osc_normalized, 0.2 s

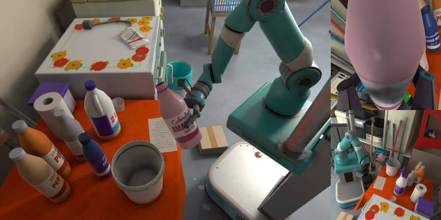R 218 411 949, -22 96 -19, 83 8 -55, 70, tips 0 -42 122, 10 42 123, -10 43 123. Camera -68 696 1462, 52 -42 -74, -68 -74 -5

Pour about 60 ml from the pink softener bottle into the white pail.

[-0.192, 0.097, 0.040, -0.016, 0.184, 0.118, -0.03, 0.000, 0.000, 0.000, 0.000, 0.000, 0.000, 0.000, 0.000, 0.000]
